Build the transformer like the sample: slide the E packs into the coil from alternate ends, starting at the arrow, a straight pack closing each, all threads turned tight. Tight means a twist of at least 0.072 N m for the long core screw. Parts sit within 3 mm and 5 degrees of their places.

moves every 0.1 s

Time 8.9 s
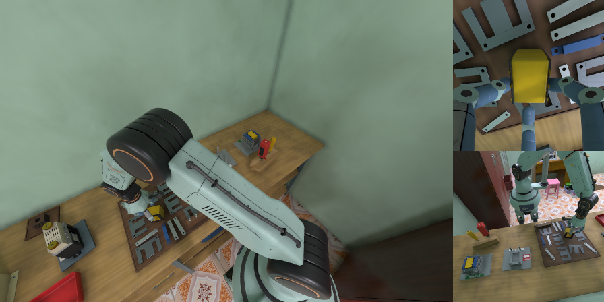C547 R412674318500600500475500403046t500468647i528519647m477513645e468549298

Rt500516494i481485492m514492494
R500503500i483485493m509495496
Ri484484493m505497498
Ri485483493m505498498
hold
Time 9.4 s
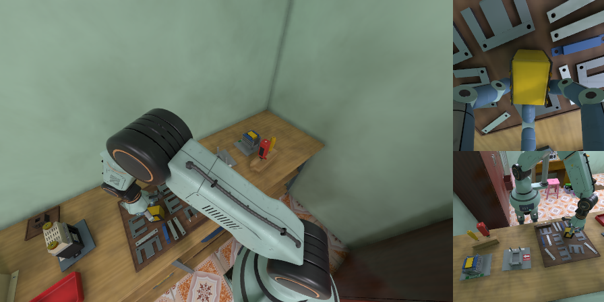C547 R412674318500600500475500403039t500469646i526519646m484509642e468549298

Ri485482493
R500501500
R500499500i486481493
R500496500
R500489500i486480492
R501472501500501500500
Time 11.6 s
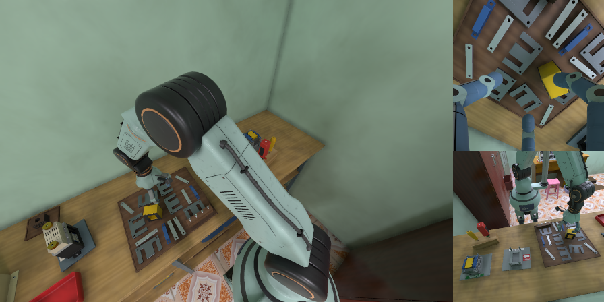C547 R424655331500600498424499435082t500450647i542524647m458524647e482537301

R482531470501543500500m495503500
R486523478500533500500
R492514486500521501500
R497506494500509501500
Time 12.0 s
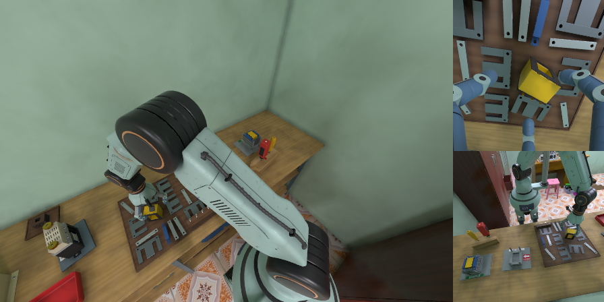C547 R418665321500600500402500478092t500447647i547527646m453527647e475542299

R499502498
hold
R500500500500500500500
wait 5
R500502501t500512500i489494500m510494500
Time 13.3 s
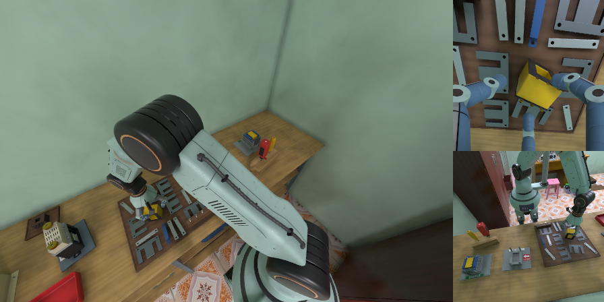C547 R418669321500600500402500480064t500461647i535520647m465520647e473544299

R500513500t500512500i490494500m511494500
R500511501500501500500t500511500i490494500m511494500
R501509500t500505500i500501500m500501500
R501508500t500501500i497500499m503499499
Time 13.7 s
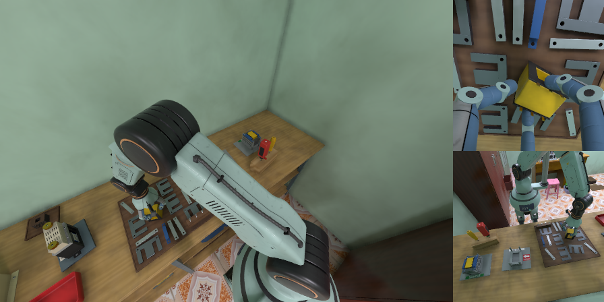C547 R418673321500600500402500481045t500475647i530515648m471515648e471547300

Rt500503498i491497497m508497497
R500502500t500508497i484493495m516492495
Rt500513494i478489491m522489491
Rt500511495i478489491m522489491
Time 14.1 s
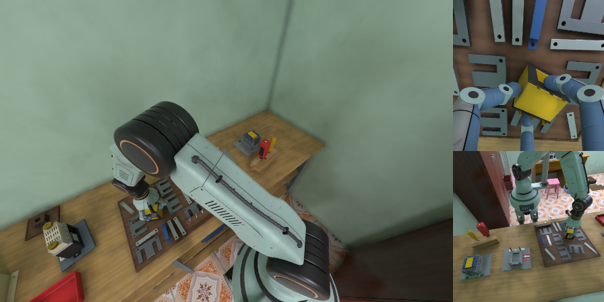C547 R418675321500600500402500481039t500481644i529513646m472513647e471547300

Rt500507497
R500500500i478492492
Rm522492491
R500499500
R500497500
R500493500
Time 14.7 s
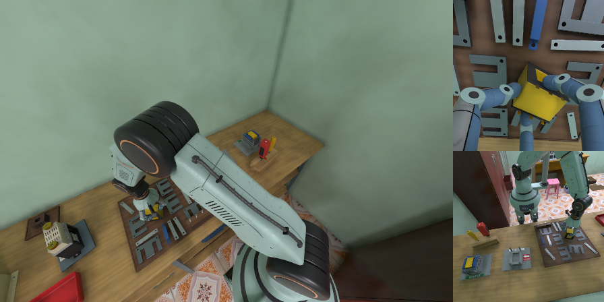C547 R418674321500600500402500481038t500481644i529512646m472512646e471547300

R499489500
R500485500
R500485500
R500487500
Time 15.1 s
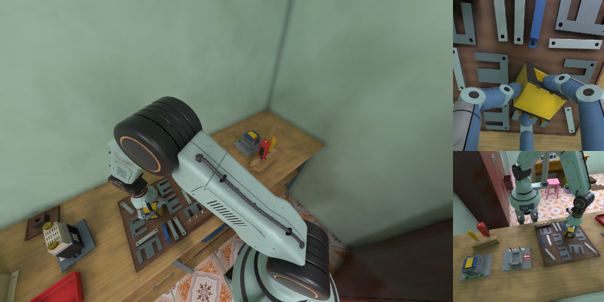C547 R418670321501600500402501481038t500481644i529512646m472512646e473545299

R500492500i477493491
Rm522493491
hold
R500497500t500509496i475492490m524492490
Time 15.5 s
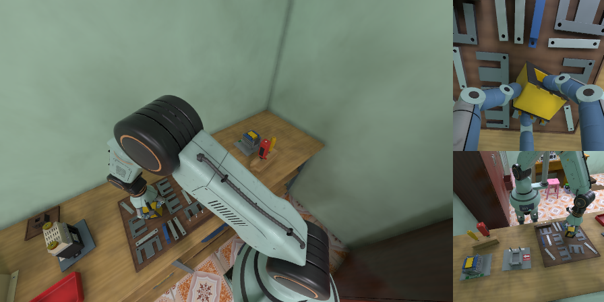C547 R418669321501600500402501481038t500481644i529513646m472512646e473544299

R500493500t500510495i474491489m526491489
R501488500
R502475502
R505463506500502501500i473490488m527490488
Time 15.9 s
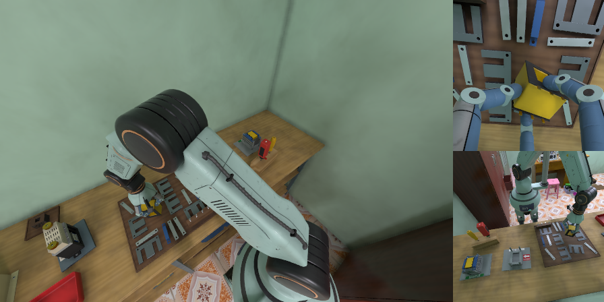C547 R419662322501600500402501481038t500482643i529513646m472513647e476541298

R515458516500507501500
R525463527500512500500
R533474537500516501500
R537487541500518501500
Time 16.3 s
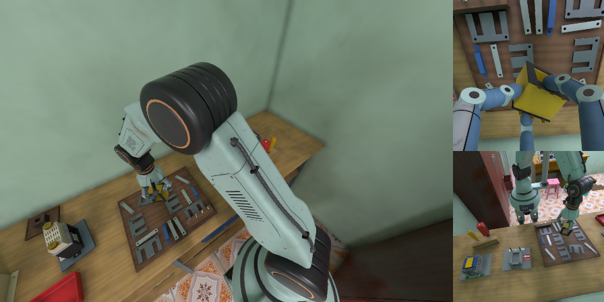C547 R430649334499600500400499501037t500482643i529513646m472513647e487532300

R538494543500519500500
R538497543501519500500
R539498543501519501500
R540498543501519501500
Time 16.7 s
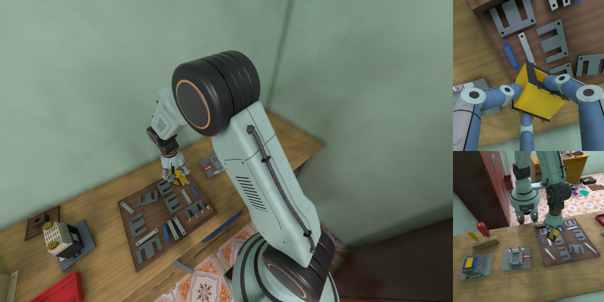C547 R447649353499600500404499529037t500482643i529513646m472513647e495530308

R539498543501519501500
R538498543501519501500
R539498543501520501500t500508496i473491488m527491488
R539498543501519501500
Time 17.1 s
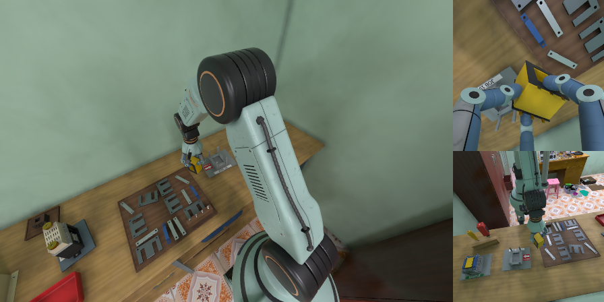C547 R463649372497600501417497556038t500482643i529513646m472513647e503531315

R539498543501519501500
R539498542500519500500
R539500542501519501500
R537504541501518501500
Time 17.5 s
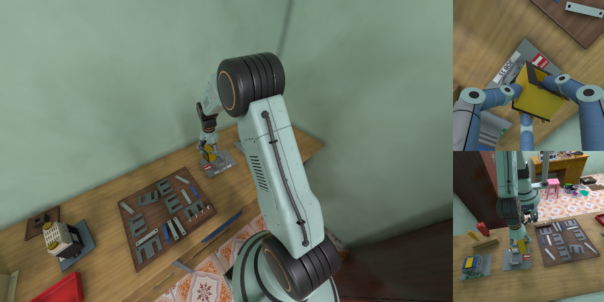C547 R480650390497600502436496577038t500482643i529513646m472513647e509535325

R531515534501515501500
R524527526501512501500
R513531514501507500500t500508497i472491488m528492488
R505529506501503500500
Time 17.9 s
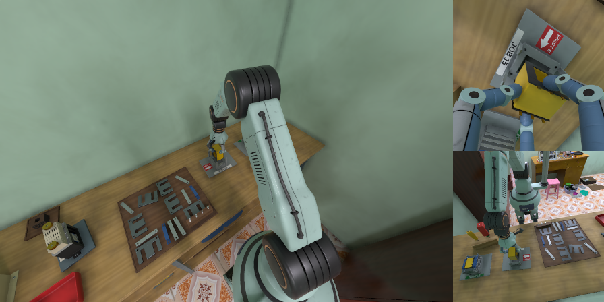C547 R488662400497600502448496585038t500482643i529513647m472513647e512543334

R501518501
R500507499
hold
hold
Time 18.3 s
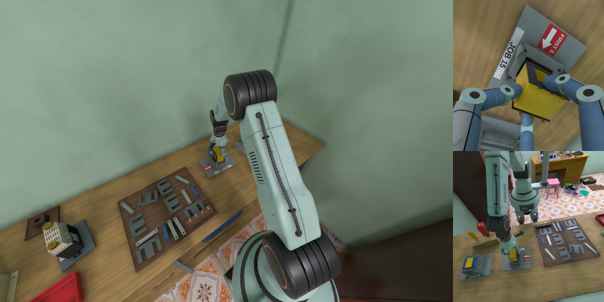C547 R488666400497600503448496586038t500482644i529513647m472513647e511546337

hold
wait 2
R499498499502500500500
R498499497503500501500
R498499495503500501500
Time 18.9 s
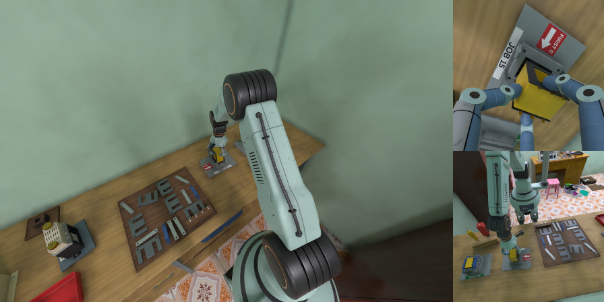C547 R488666400496600505448494585038t500482644i529513647m472513647e511546336

R499500496
R500501499m529492487
R500502500t500507497
R500502500i471492487
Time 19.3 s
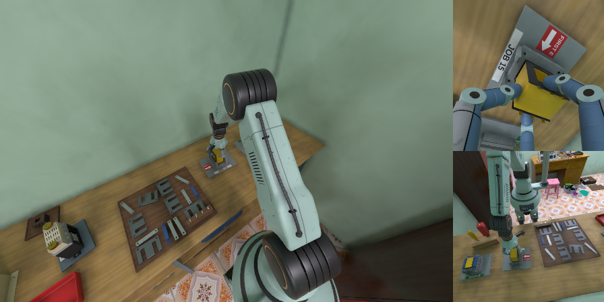C547 R488668399496600506448493585038t500482644i529513647m472513647e511546336

R500502499
R500503499
R500503500i472492488m528492488
R500503500
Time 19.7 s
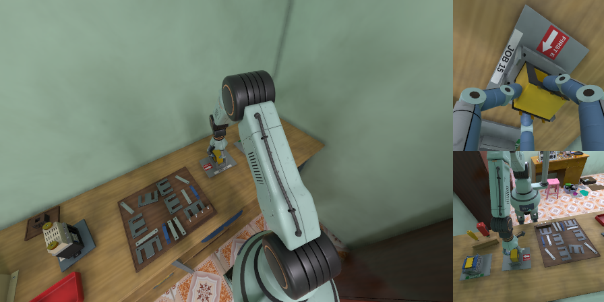C547 R488670399496600506448493585038t500482644i529513647m472513647e511547337

R500503500i471492487
R500502499m529492487
R500500500m528492488
Rt500506497
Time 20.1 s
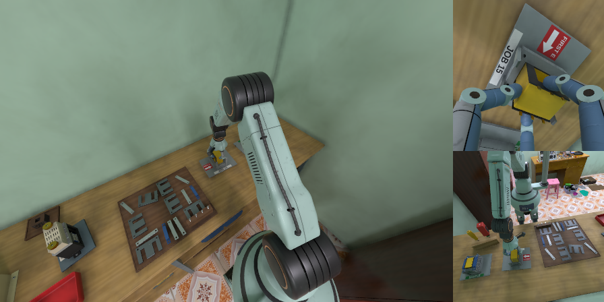C547 R488671399496600506448493585038t500483644i529514646m472513647e510548338

hold
R500500499501500500500
Ri472492488m529493488
R500498500
hold
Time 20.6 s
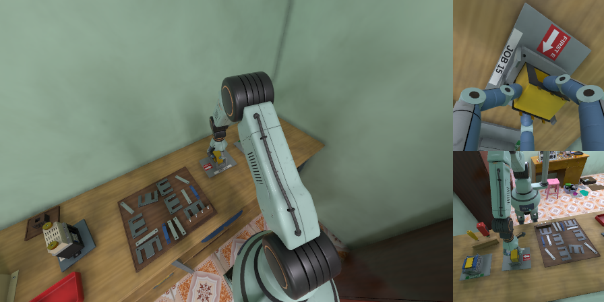C547 R488671399496600507448492585038t500483643i529514646m472513647e510547338

R500498500
Rt500506498
Rm529493487
Ri472492487
R500500500t500504498i480492492m520493492
Rt500501499i494498498m506498498
Rt500499500i501501500m499501500
Rt500497500i503502500m497502500
Rt500493501i504503500m496503500
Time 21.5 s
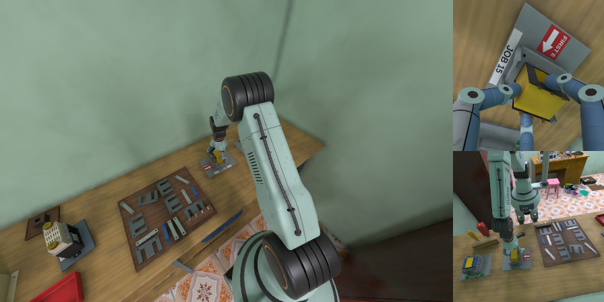C547 R488671399496600507448492585043t500480644i531515647m469514647e510547338

R500501500t500476502i513510500m487510500
Rt500479502i510508500m491508500
Ri504504500m496505500
Rt500495501
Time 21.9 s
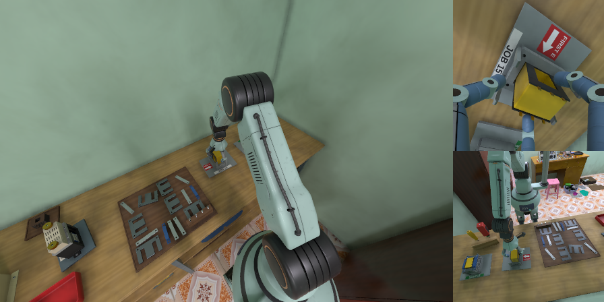C547 R488672399496600507448492585073t500458646i540522647m461522647e510548338

Rt500498501i498500500
Ri498500500
Rt500499500
R500499500
R500497500
R500493500t500507500i494496500m506496500
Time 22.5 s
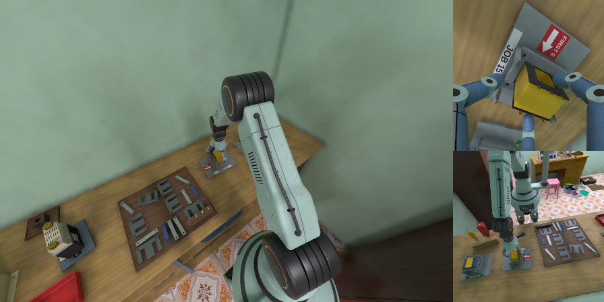C547 R488671399496600507448492585072t500456647i538522647m462522647e510547337

R500480499t500512500i489494500m511494500
R498471497499502500500t500512500i489494500m511494500
R490479489499508500500t500512500i489494500m512494500
R479493478499514501500t500504499i495497498m505497498
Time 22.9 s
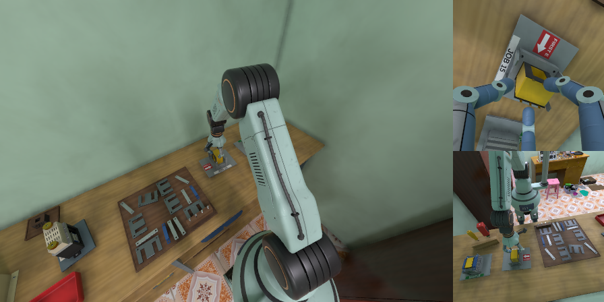C547 R485662396496600506455493589043t500471647i526515647m474515647e510542333

R467502465498522501500t500510497i488493495m513492495
R458504455497528501500t500504499i495497498m505497498
R454505450497531501500t500509497i489494496m511493496
R453505449497533501500t500499500i501500501m499500501
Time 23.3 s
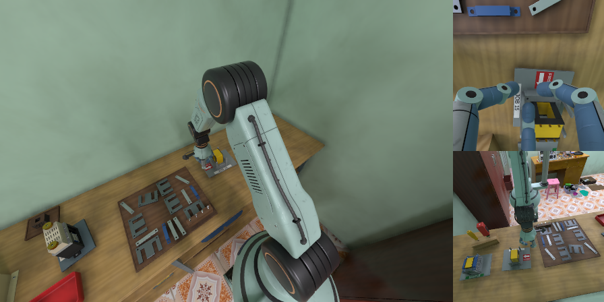C547 R467664376498600504495496600023t500479644i516510643m484509643e502539325

R453505450497533501500t500506498i493496498m507496498
R453505449497533501500t500495503i506503504m494504504
R454505449497533501500i506503503m494504503
R453505448497533501500
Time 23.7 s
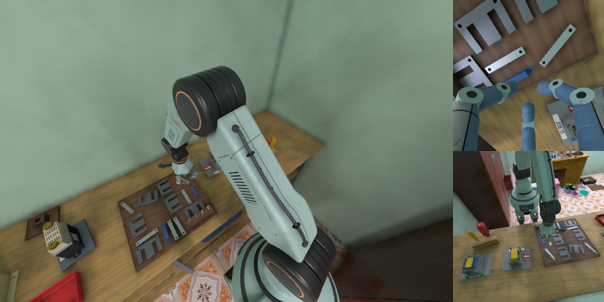C547 R447666354499600502543499590031t500475646i520511646m480512646e491538316

R453506448498533500500
R455509451498532500500
R463518460498526500500
R474527471498519500500
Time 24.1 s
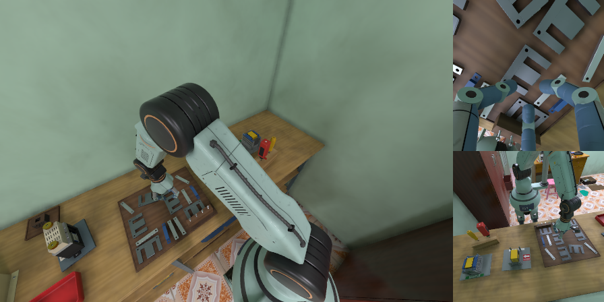C547 R430672335501600500576499565035t500474647i522512646m478513647e479542308

R485533484499511501500
R494532494
R499521499500501501500
R501509500
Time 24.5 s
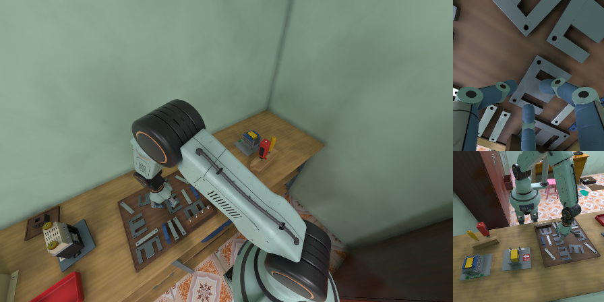C547 R427683332500600499580500560035t500474647i522512646m478513647e472551308

hold
hold
hold
R499502500
R499504500
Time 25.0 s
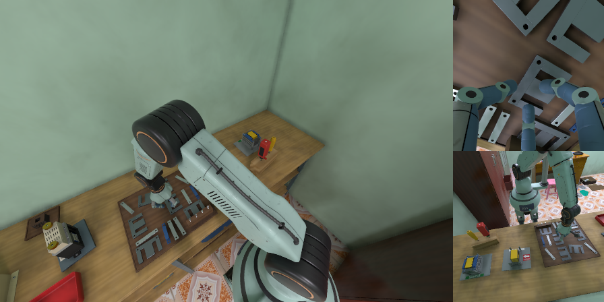C547 R427683332500600499580500560035t500474647i522512646m478513647e472551308

R499508500
R500510500499500499500
R500509500
R500507500t500506500i496498500m504497500
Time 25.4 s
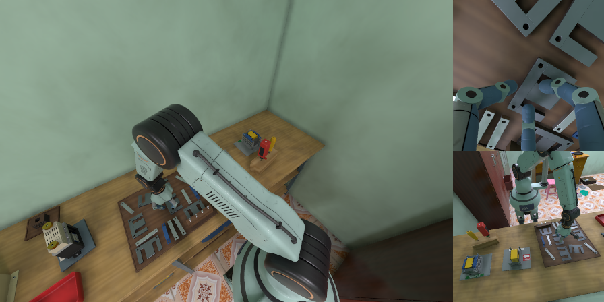C547 R427687332501600498580500560035t500474647i522512646m478513647e470554309

R500505500
R500503500t500506500i496498500m504497500
Rt500506500i500501500m505498500
Rt500505500i500501500m505498500
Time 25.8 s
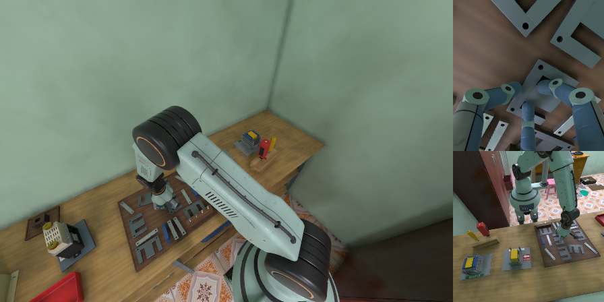C547 R427688332501600499580500560026t500482647i520511647m481510647e470555310

Rt500506500m501500500
Rt500503498i496498498m506497497
Rt500509495i486493494m515492492
Rt500515491i478488488m523487486
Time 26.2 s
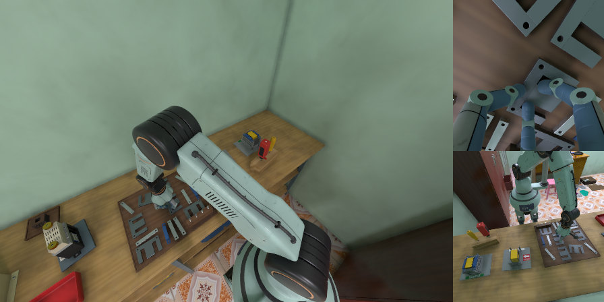C547 R427688332501600498580500560022t500487645i520510646m481510647e470555310

Rt500516491i475487486m526486484
hold
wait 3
R500500501
R500498501
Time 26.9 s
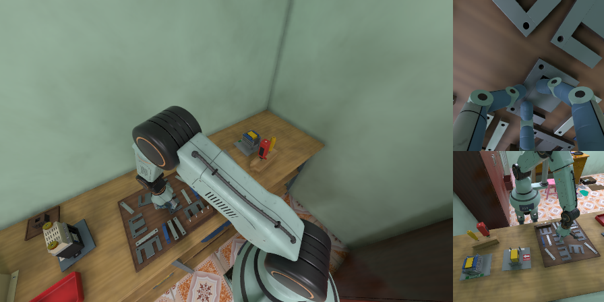C547 R427688332501600499580500560020t500488645i520508646m481508647e470555310

R499496501t500513493i478491489m523489487
R499490500t500510495i482493491m520492490
R501484501t500511494i479491489m522490488
R505486507501501499500t500513492i477490487m524489486
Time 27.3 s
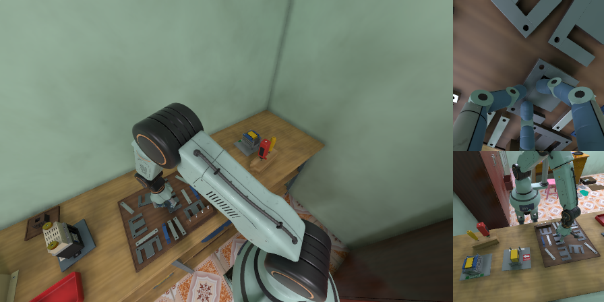C547 R427684332501600499580500560020t500488645i520508646m482508647e472552309

R509491516502502498500t500515491i475489485m526487484
R518495532502503496500
R527496546503504494500
R532498555504505493500
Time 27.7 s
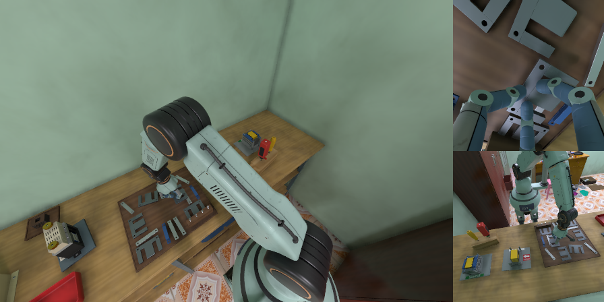C547 R435682345506600501583494556020t500488645i520508646m482508647e475552314

R534498559505505492500
R535497560505505492500
R534497559505505493500
R533498556505504493500
